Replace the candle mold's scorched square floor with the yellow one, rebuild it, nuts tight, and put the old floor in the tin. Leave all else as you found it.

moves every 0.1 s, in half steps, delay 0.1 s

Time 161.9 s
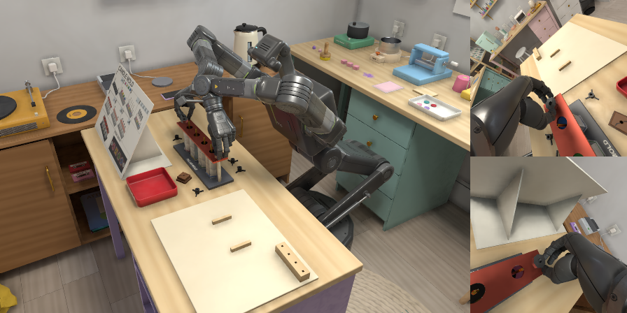C536 R451694584499600500407499537007t514536624i524560626m506557625r490541564l479539558e467641650 L484693522500600499456501590020t516464621i524428625m506431624r490460563l479461557e543636507

L501500502502526501500l500500498
L501500502502548501500r500500497l500500498
L499502502502558501500t501484494m500511497l500500498
R501500498 L499502502500560500500t499484494m500510497r500499497l500499498e516496490
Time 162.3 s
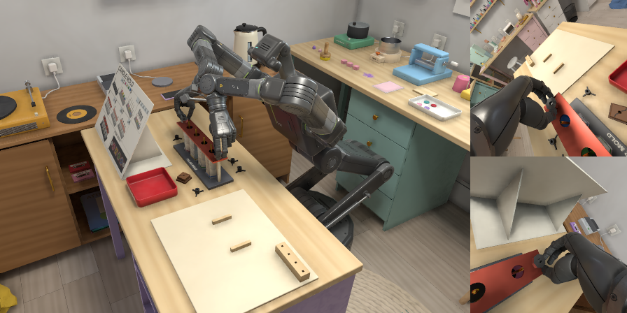C536 R451693584499600500407499537007t514536624i524560626m506557625r490541564l479539558e467641650 L484693522500600499476501597019t519464622i524427625m506433624r490460560l479460554e545636505

Ri500497499 L497502503500562500500
L497502503502560501500t495484494m501507497l500499498
L497500503502546501500t493482493i498521495m501509496r499499498
R501500498 L502502499500486500500
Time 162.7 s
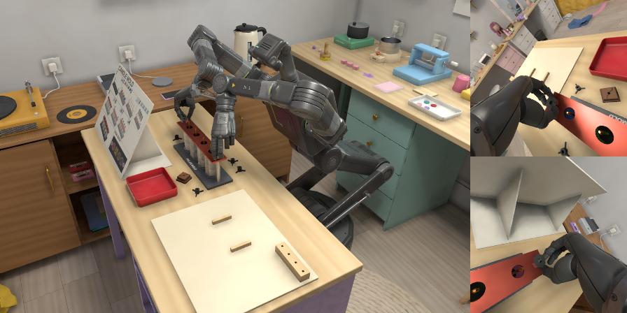C536 R451693584499600500407499537008t514536624i524560626m506557625r490541564l479539558e467641650 L484693522500600499515501599017t523463622i524426626m504435624r490459557l478459552e552637499

Lt490483493r500499499
hold
Lt491482493i497520495r500498499
R505500497
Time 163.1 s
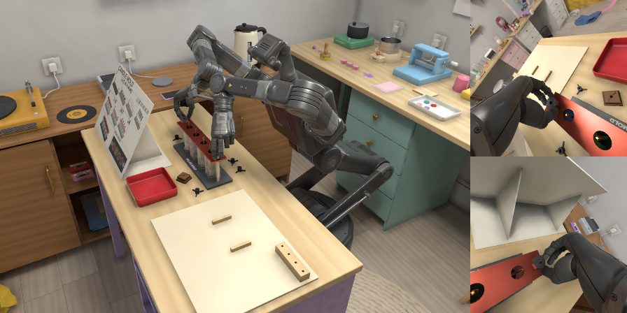C536 R451694584499600500407499537008t514535624i524559625m506557625r490541564l479539558e467641650 L484693522500600498504502600018t521464622i525428626m504435624r490458556l478459551e550637500

Rt501500501i500499500
Rt501495501i500504500m501506500 Lt490482492m502509497
Rt501488501i500510500m500512500r500499501l500500501
Rt501486500i500512500m500515500
Rr500500501 Lt489481491
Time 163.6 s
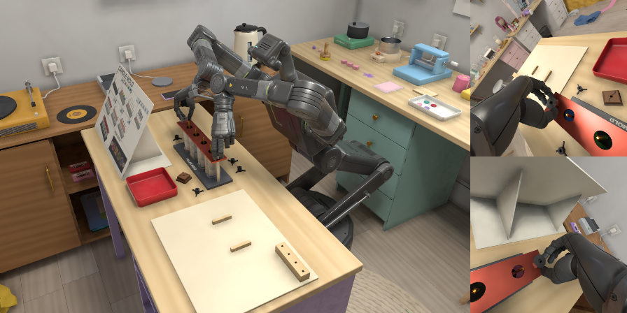C536 R451693584499600500407499537016t514531625i524563626m506562625r490541565l479539559e467641650 L484693522500600498504502600018t520464622i525428626m505435625r490457556l478459551e550637499

hold
hold
hold
R502500499 Lt497482493i497521495m501509497
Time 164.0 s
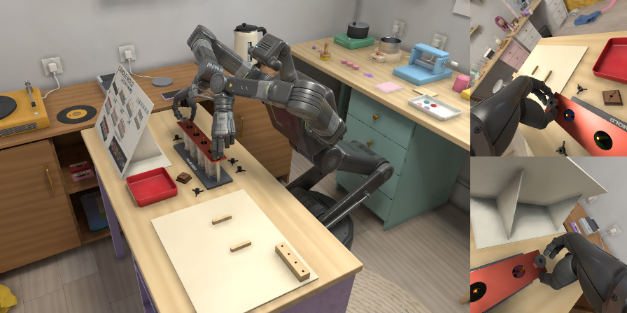C536 R451694584499600500407499537036t515521624i524572626m506573625r490540566l479539559e467641650 L485693522500600498504502600014t509462621i525429626m506437624r490457556l478459551e551637499

Lt504484495
R502500499500498500500 Lt506485495i496521494m500508497
R501500496500490500500 Lt512487496i496519495m499510496
R500500492500482500500 Li496519495m499510496
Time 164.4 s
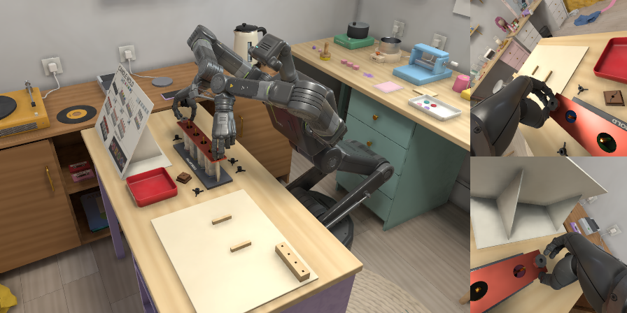C536 R451693584499600500407499537037t515521624i524572626m506573625r490540566l479539559e467641650 L485693521500600498504502600005t505455619i526431626m506439624r490457556l478459551e551637499

R499500488500470500500 Lm500510496
R498500484500462500500 Lt511486495i495521494m500509496
R498500484500458500500 Lt511486495
R500500484500462500500 Lt511487495
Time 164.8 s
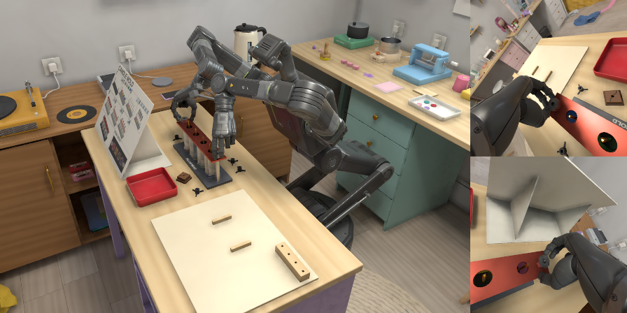C536 R451693582500600500402499518037t515521624i524572626m506573625r490540566l479539559e466643653 L485693521500600498504502600003t506455619i526431626m506442623r490457556l478459551e551637499

R501502487500472500500 Lt511489497i496519495m500507497
R502500491498482501500t500505500i499494500m500496500 Lt511492498i496518495m501505498
R501500496t500511500i499488500m500490500 Lt510495499i496516496m501504498
Rt500512500i500493500m500488500 Lt510498500i496514496m501502499
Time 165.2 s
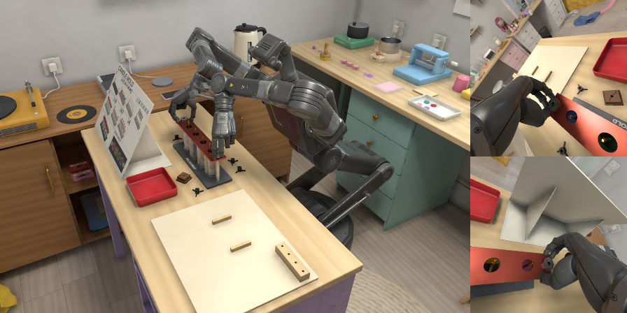C536 R450693579499600500400499495032t515523624i524570626m506571625r490540566l479539559e465646656 L485693522500600498505502600003t506455620i526431627m506443623r490457556l478459551e551637499

Rt500504500i500493499m500495500 Lt509502502i497512497m500501500
Rt501503499m500498499 Lt509503502m500499500
Rt502514495i499492497m500493496r500500498l500500498 Lt509501502m500500499
Rt503524491i498489496m500488494r500500497
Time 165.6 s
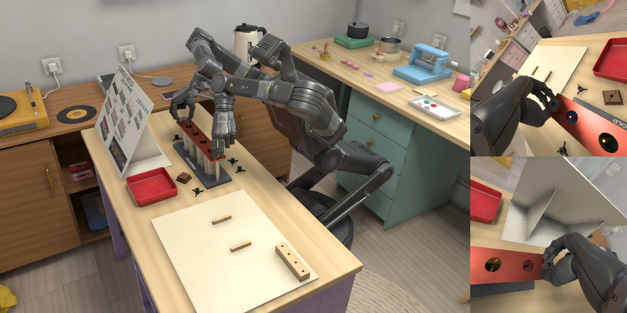C536 R450693579499600500400499495020t515528624i524561625m506567626r490540565l479539559e464646656 L484693522500600498505502600006t506458621i526431627m506442624r490457556l478459551e551637499

Rt503527490i498488496m499486494l501500497 Lt509499500
Rt503525491r500500497 Lt510497500i497513497m500502500
Rt502519494i499492498m499488496r500500497l501501498
Rt503522492i498491497m500487495l501501498 Lt510493498i496515496m500504499
Rt503525491i498490496m500486494r500500497l500500498
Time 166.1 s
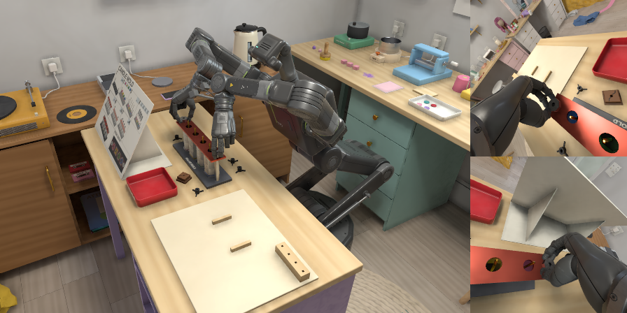C536 R450693579499600499400499495018t514530624i524559625m505567625r490540562l479540556e464646656 L484693522500600498505502600006t506458621i526432627m506443624r490457556l478459551e551637499

Rt504526490i498489496m500485494l500500498 Lt509496499i496513496m500502499
Rr500501497l500500498 Lt509498500i497513497m500501499
Rt503520493i499492497m500488495l500501498 Li497512497
Rr499501498l500501498 Lt509496500i497513497
R503500497500510500500t503523492i498491497m500486495r499501498
R503500497499524498500t504526490i498489496m500484494l500501499 Lt509494499i498514496m500502499
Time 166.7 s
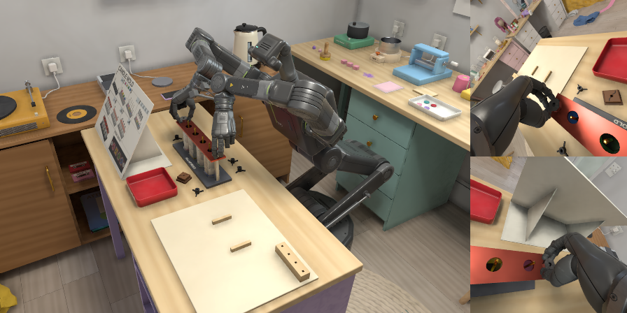C536 R450693579499600500400499496018t514530624i524559625m506567625r490541557l479541552e465645656 L485693522500600498505502600005t507458621i525432627m506443623r490457556l478459551e551637499

R503500497499532498500r500501499e506490492 Lm500502500
R503500497502534499500r500502499 Lt508495499
R504500499502534499500t500520492m499482493 Lt508496499i498512497
R504500501500534500500 Lt507498500m500499500
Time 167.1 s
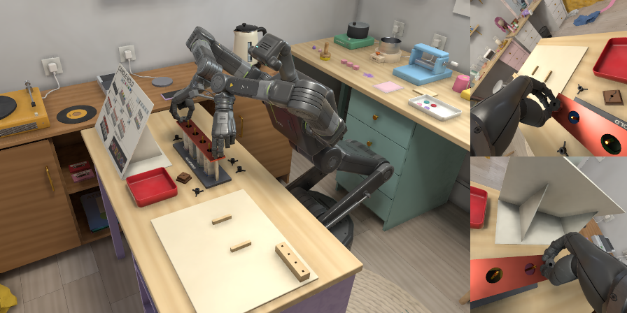C536 R450693579500600500401500515011t518535623i524556624m507568626r490542556l478542551e466643651 L485693522500600498505502600004t509458621i525433626m506445623r490457556l478459551e551637499

R504500501500534500500 Lt507499501i498510498
R504500501500536500500i499495498m499481492 Lt507500501m500498501
R504500501500536500500 Lt506500501
R504500501502534499500i499498499m498480491 Lt506502501i498508498m500498501r500500501
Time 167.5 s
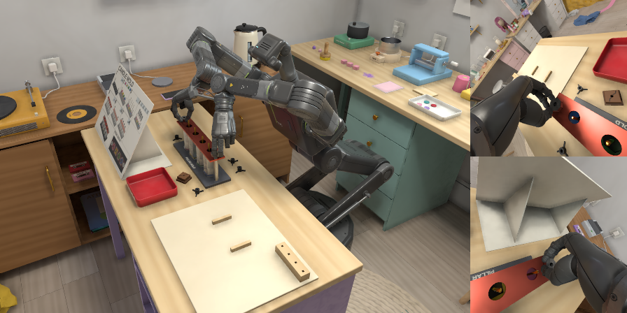C536 R450693579500600499408500538010t515535623i523553623m507568626r490543556l478542551e467642645 L485693522500600498505502600005t510459622i525434627m506444623r490457556l478459551e551637499

R504500501502528499500 Lt505503501r500501502l500500501
R504500501500520500500 Lt505504501i499507498m500498500r500501503l501501502
R506502500500514500500t500513495i499494498m498478490 Lt505504502m500498501r500501503l501501503
R508500500500512500500t499511496e501498510 Lt505501501m500499500r500501503
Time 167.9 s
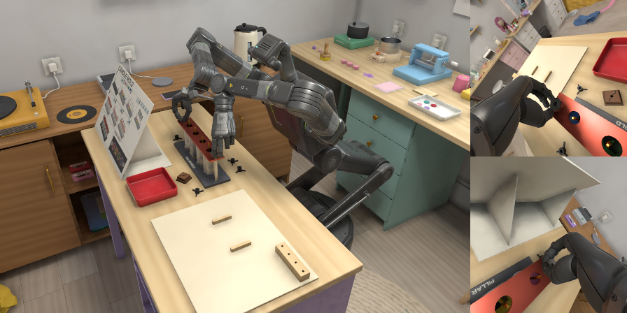C536 R449693579499600500417500556003t517542621i522553622m507567625r490543556l478542551e468641641 L484693522500600498505502600009t511462622i524435626m506441624r490458558l478459553e551637499

R508500500499512498500m498479491e504494509 Lt505496500i498509498m500502500r500501501
R508500498499512498500t499512496i499494498e504494509 Lt504493498m500503498r500500499l500500499
R508500498502512499500t499511496i499495498m497481492e504494507 Lt504496499m500502499r500499497l500499498
R508500498502512499500t499508498i499496499m498484494e504494507 Lt504499500i499508498
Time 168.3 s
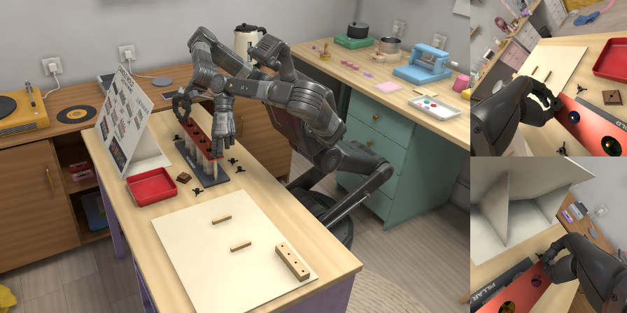C536 R449693579500600499421500562002t517541621i522551623m507565625r490543556l478542551e469640639 L484693522500600498505502600008t512461623i524434626m506442624r490458559l479460554e551637499

R510500497500512500500t501510496i500498499m499487495e503494505 Lt504501500i499508498m500498501r500500499
R510500497500512500500t500506498i500499500m500488495 Lt503502500i499507498r500500501l500500501
R508500498499512498500t500502499i500501500m500490496 Lm500498501r500501502l500501502
R507502496499512498500t499498501i500501501m499493498 Lr500501503
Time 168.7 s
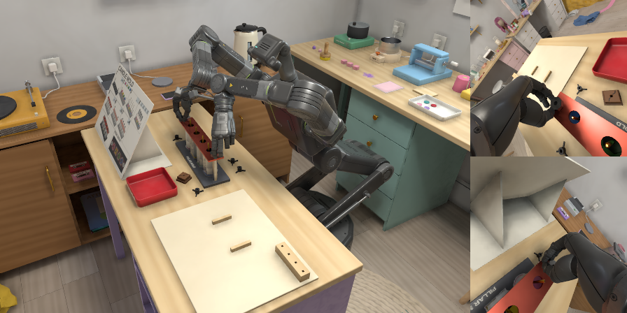C536 R449693580499600500427500568001t516542621i523552623m507565626r490543556l478542551e471638637 L484693522500600498505502600009t512462623i524434627m506442624r490458558l478459552e551637499

R507502496500508500500t499496501i500502500m499494498 Lt503496500i499509498m500502500r500501502
Rt499495501r500499501 Lt504490497i498512497m500505498r499500500l501500500
Rt499493502i501507501m500494499r500497507l501498506 Lt505485495i498515496m500507497r499499498l501499498
Rm500492499 Lt504489496i498513496m500504498r500499497
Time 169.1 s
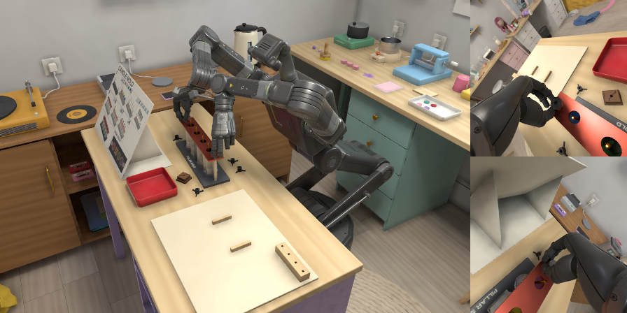C536 R450693579500600500430500572006t516539622i523554624m506567626r490543556l478542551e471638636 L484693522500600498505502600007t512461623i525434626m506443624r490459560l478460554e551637499

Rm500491498 Lt503496499i498511497m500499500l500499498
Rm499490498r500500502 Lt503500500i498510497m500498501r500499498l500499498
Rm499489497r500500502l500500502 Lt503502501i499508498m500497502l500500499
R504500499500500500500m499489496r500500502 L504502499t503502501i499508498
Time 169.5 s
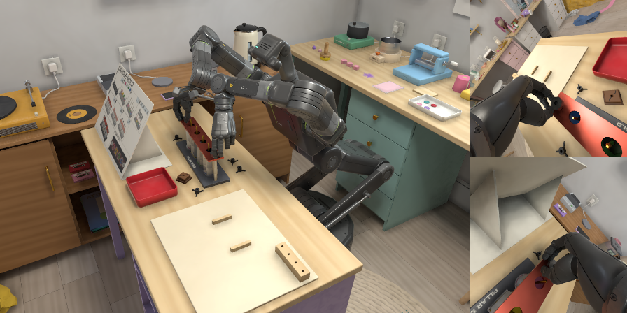C536 R450693579500600500430500572014t515534624i524560625m507565627r490540563l479540557e471638636 L484693522500600498505502600004t512458622i524435626m506444623r490458557l478458551e551637499

R504500499m499489496r500500502l500500502 Lr500500501l501501501
Rm499489495r500500502
Rm499489495l500499501 L502502501500500500500l500500502
Rm499489495
Rt500496500i500503500m499493495 Lm500499500r500501501l500500501
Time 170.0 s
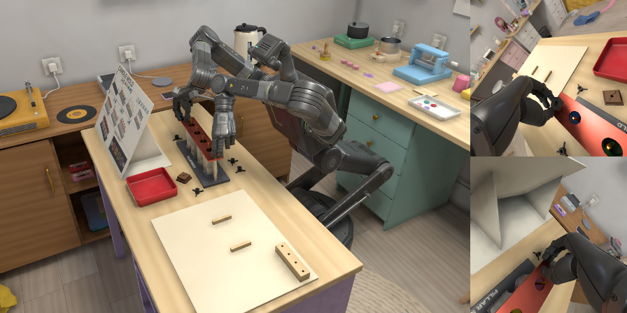C536 R449693580499600500430500572013t515534624i524560625m507562626r490540565l479539559e471638637 L485693522500600498505502600006t513460622i525435626m506443624r490457558l479459552e551637499

Rt500491500i500509500m499500496 Lt503505501i499504499m500496500r500500502l501500501
Rt500488500i500512500m499505497 Lt502513502i499497499m500489501r500499503l500500502
Rm499507498 Lt502518502i499493499m500486501r500500504l500501503
Rm499507499 Lt502516501i499492499r500501504l500501503
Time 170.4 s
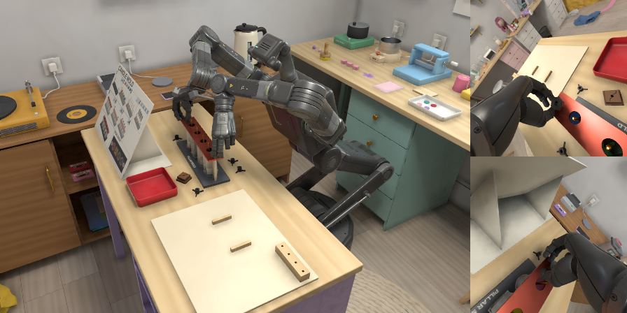C536 R450693579500600499430500572025t515526624i524568625m506564623r490540566l478539560e471638636 L485693522500600498504502600013t513464623i524434626m506439625r490458560l478459554e551637499

Rm499506500 Lm500494500
Rm500504502 Lt500504500i500498500r500500502l500500502
Lt500501500r500500502
Rm501501502
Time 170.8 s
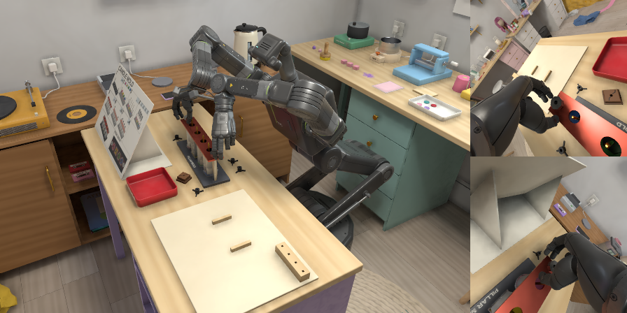C536 R450693579500600500430500572037t515521624i524573625m505573624r490540566l478539560e471638636 L484693522500600498505502600038t515480624i524427625m506427625r490458564l478460558e551637499

L501500498r500501501l501500501
R505500503 L499500498r500501501
R510500508 L495502497
R516500512 L491502498502500501500r500501501l500501501
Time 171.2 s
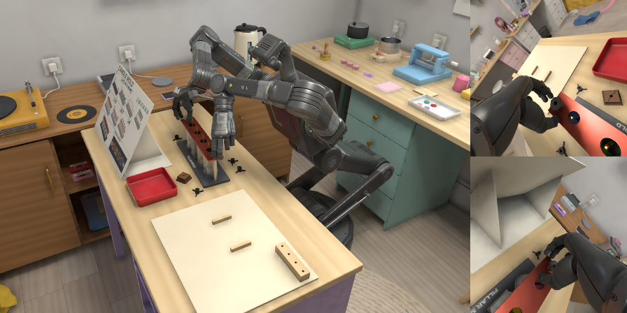C536 R450693580500600500430500572037t515521624i524573625m506573625r490540566l478539560e471638637 L484693522500600498505502600038t515480624i524427625m506427625r490459566l479460559e550637500

R519500516 L489502497
R519500516502496499500 L489502497502502501500
R513500509502474499500 L493502498502514499500
R507500502500448500500 L499502498502524499500
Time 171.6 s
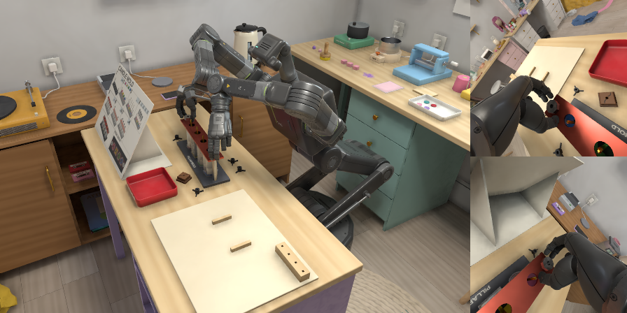C536 R453693583500600500428500570037t515521624i524573625m506573625r490540566l478539560e471637640 L481693522500600500506500600038t515480624i524427625m506427625r490460566l478461560e549638500

R502502499500424500500e483514585 L501502498500520500500
R502502499500408500500
R502500499500400500500 L502500499
R504500499500400500500
